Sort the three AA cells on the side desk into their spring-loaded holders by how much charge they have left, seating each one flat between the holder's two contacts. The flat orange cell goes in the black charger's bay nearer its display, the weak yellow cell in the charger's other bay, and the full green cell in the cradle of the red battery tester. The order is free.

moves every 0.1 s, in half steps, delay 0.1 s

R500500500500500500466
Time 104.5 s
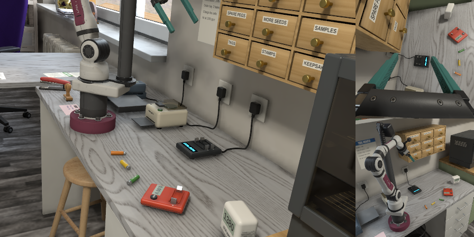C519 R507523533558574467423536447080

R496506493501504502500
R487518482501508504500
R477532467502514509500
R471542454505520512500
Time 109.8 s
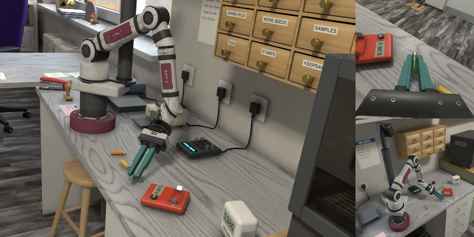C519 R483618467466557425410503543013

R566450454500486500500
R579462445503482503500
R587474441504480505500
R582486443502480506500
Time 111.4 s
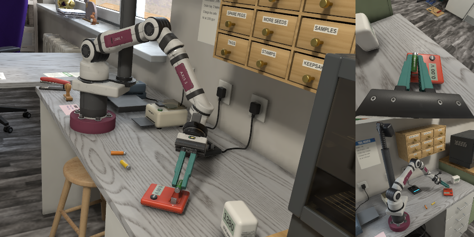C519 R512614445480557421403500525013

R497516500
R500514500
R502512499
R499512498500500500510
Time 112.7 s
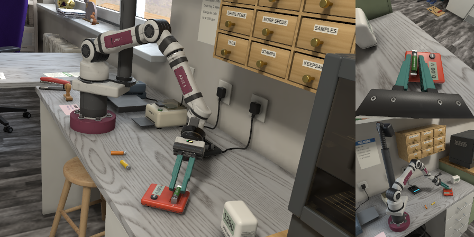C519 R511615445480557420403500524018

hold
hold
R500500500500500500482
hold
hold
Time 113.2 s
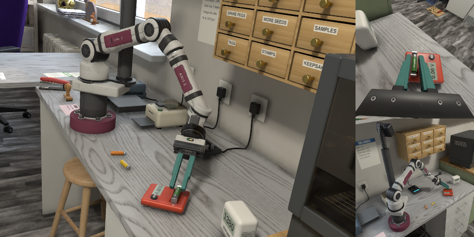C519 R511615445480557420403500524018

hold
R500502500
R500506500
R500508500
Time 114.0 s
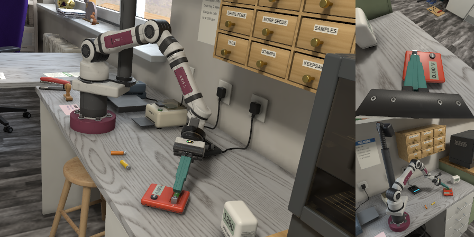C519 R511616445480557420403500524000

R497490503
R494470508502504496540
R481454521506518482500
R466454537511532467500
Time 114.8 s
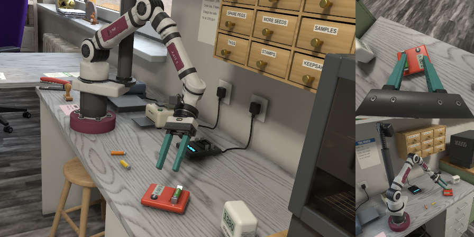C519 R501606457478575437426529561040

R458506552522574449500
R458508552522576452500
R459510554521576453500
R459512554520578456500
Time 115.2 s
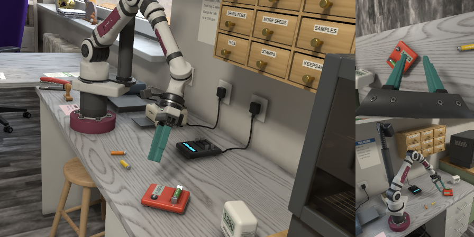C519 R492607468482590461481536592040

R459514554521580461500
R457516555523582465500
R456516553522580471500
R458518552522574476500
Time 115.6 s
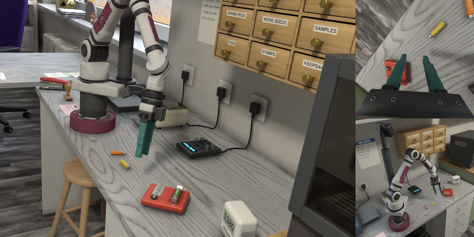C519 R483610480493598483545519587040

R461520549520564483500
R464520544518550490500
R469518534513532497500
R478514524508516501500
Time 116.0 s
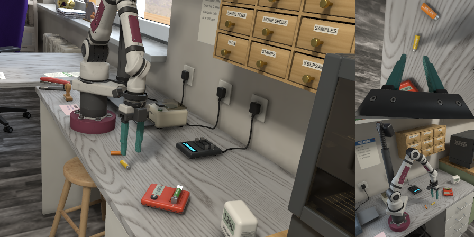C519 R475615490500600497579502561040

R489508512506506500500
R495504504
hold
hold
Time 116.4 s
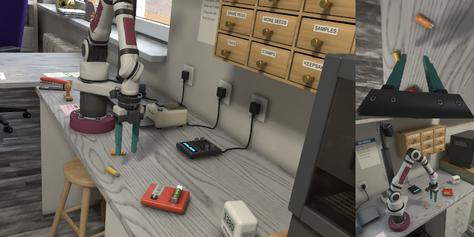C519 R472616492500600500582500557040

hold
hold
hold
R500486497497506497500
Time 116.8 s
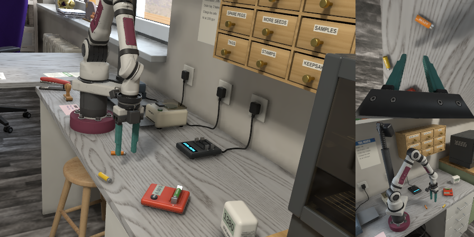C519 R472616492500600500582500558040

R498474494498516491500
R495476494504538486500
R493486492510558481500
R495492491513572475500
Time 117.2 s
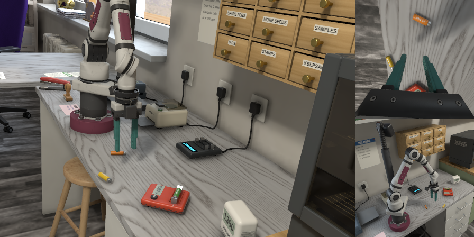C519 R472612491508600500592493539040

R497494490518580474500
R495496488521582472500
R495498488521582472500
R495500488522582473500
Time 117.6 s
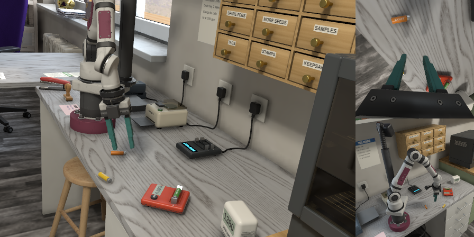C519 R471611489529596503594472479040

R494502487523582472500
R493502485523584472500
R493502485525584474500
R491502484525582474500
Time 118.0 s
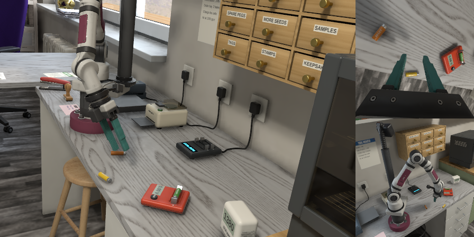C519 R469611486548588494555465424040

R489504481525582474500
R487504479526584475500
R486506478525582476500
R483508477523578478500
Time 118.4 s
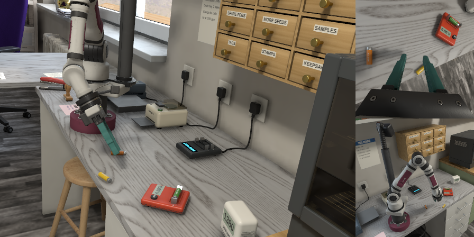C519 R467612482556580477492478403040

R482508479520572480500
R482508482514560485500
R483510483511550488500
R484510485509536492500
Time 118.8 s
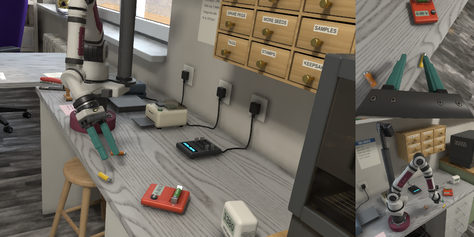C519 R463614477551577461444495417040

R487508488505524496500
R491504492502512499500
hold
hold
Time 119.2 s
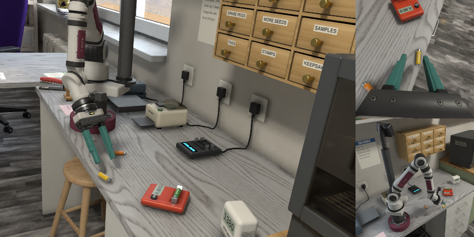C519 R460615475547576456432500427040

hold
R503484497494494502500
R505470496488482505500
R505474496481460511500
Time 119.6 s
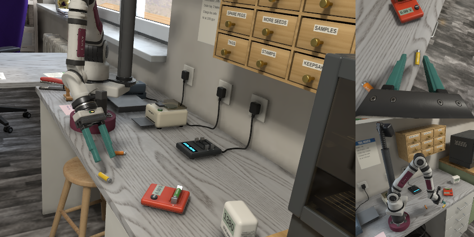C519 R461612475548575456436496423040

R507484496475438516500
R509492498471424522500
R507498499470416526500
R504502499468414527500
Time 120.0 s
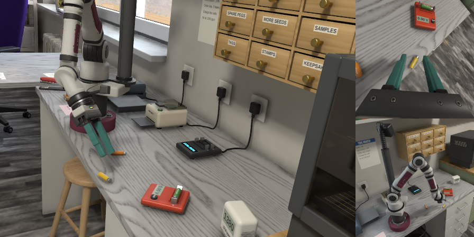C519 R463610474557576469487471405040

R503504497468414527500
R503506500469414529500
R501506502471414530500
R500508500472414529500
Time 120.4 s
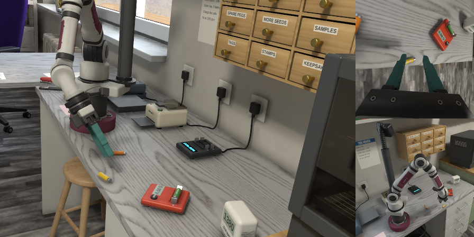C519 R463611474554583487553455428040

R499508498474414531500
R497508497474414531500
R496508495475414532500
R495510497478416532500
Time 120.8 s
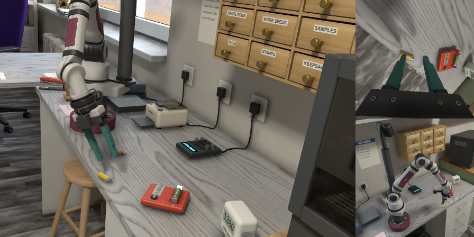C519 R463613473537593500592463487040

R495510497479416531500
R496508495483418530500
R496508493485426529500
R496508493488438526500
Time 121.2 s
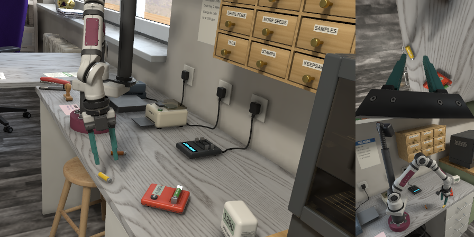C519 R462615472514599503587487547040

R499506493491448521500
R499506493495462515500
R500506494496476511500
R500502497497488505500
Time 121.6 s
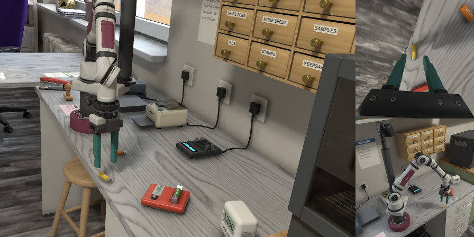C519 R461616471501600500570499572040

hold
R500500500500500500500
hold
R500502500500500500492
R502512499
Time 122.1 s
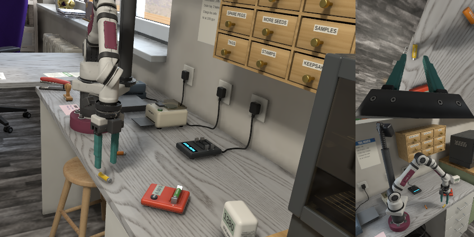C519 R461616471500600500568500573040

R502526499
R502536499
R501538502
R501534502
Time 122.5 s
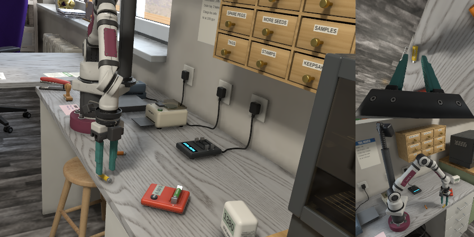C519 R462623471500600500568500573032

R500524500
R500512500
hold
hold
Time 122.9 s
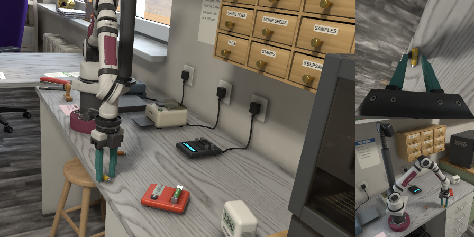C519 R462627471500600500568500573032

R500500500500500500468
hold
hold
hold
hold
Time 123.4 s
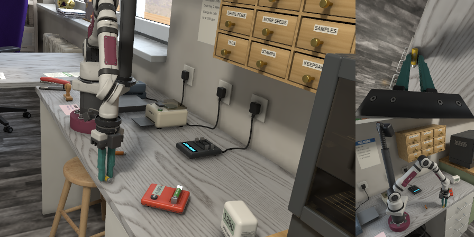C519 R462627471500600500568500573013

hold
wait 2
R501484502497500500500
R508466506496498498500
R527452519496500495500
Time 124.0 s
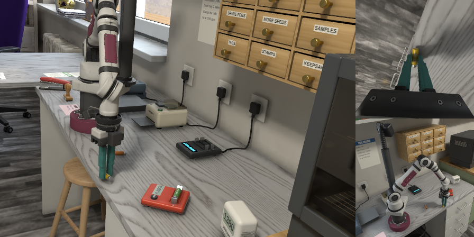C519 R463623471501600498568501573013

R543446535498502494500
R560450551499508490500
R575460563502514487500
R583470569507516486500
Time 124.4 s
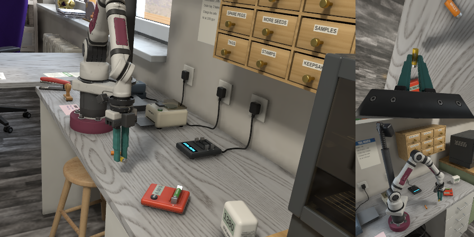C519 R475613481506600495572499569013

R585476572510516487500
R585482575511516485500
R586486576511516485500
R587490573512516487500
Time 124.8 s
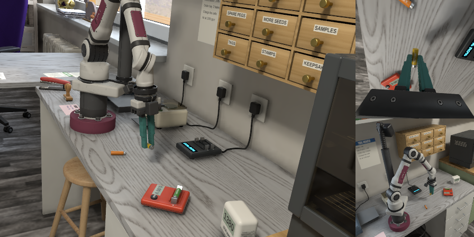C519 R493608497515599500579488560013

R585492575514514488500
R586496576514514488500
R586498576514512488500
R585502575514510488500
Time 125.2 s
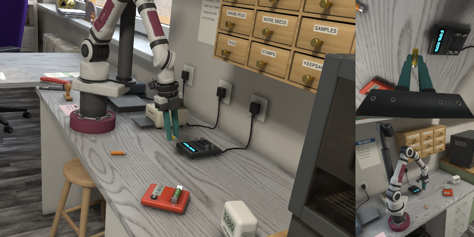C519 R512608513522597506584478550013

R585504575513508491500
R581508570512506492500
R574510565510502494500
R562512554508498493500
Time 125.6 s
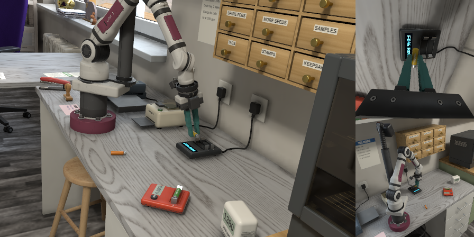C519 R529609528526596512585471544013

R551512544506496495500
R537510531505494496500
R524508522503494497500
R512506511
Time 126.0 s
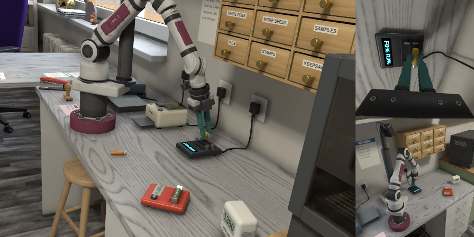C519 R537611536528595516582468547013

hold
hold
hold
R503508500495500504500
